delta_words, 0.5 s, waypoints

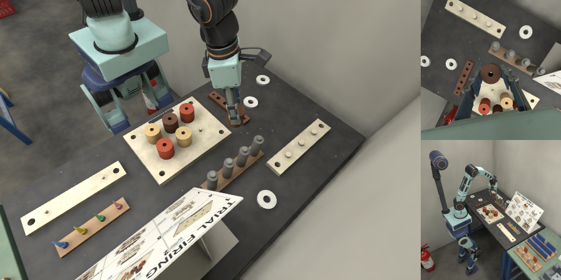R 80 450 391, 25 97 -3, -11 -1 -99, 49. Base. Camera 628, 2 84 54, 100 -3 0

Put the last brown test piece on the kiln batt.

R left 92 down 51 away 36 ccw 1 close 10 B500500500
